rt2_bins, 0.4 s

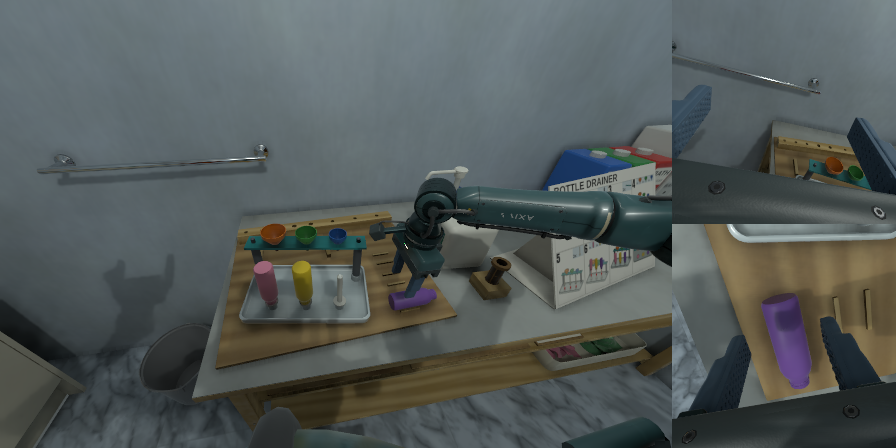R 428 -236 105, 5 7 -100, 100 0 6, 57. L 323 315 525, 98 -11 -17, -10 -99 7, 110. Base. Head -12 36. Camera 115 -18 514, 79 -17 -59, -21 -98 0

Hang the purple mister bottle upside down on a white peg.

0 128 114 115 96 136 130 122 128 128 128 128 128 128 0 128 128 128 128 128
